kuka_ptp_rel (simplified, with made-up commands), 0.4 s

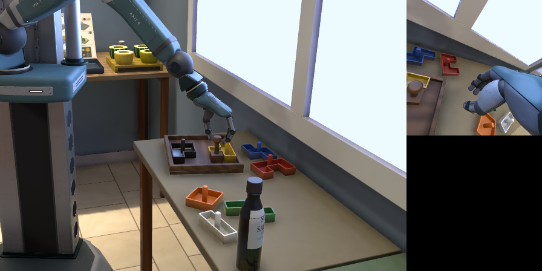R joints -73 49 86 7 5, 245 646 135, -5 2 -100, 36 93 0, 27, tips 15 26 124, 24 68 126, 6 68 125. Torso joints 633. Base. Camera 1595 563 647, -94 3 -35, 2 100 4

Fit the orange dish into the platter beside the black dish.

PTP_REL {A1 7.45, A2 1.62, A3 -3.35, A4 1.84, A5 -2.99}
GRIP(26.7)
